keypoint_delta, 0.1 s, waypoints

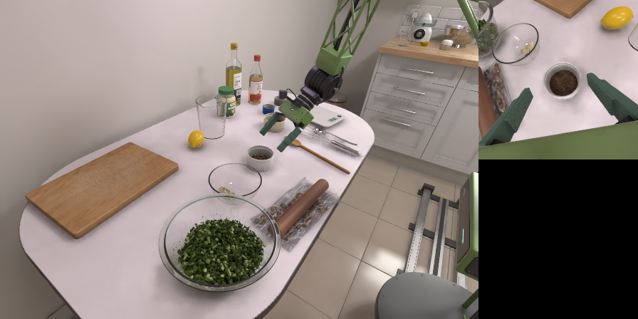R 123 446 773, -63 72 -29, -42 0 91, 104. Base. Camera 545, 2 57 82, 100 -3 0

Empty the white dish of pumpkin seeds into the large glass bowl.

R501515508500498497496498495 B500500500
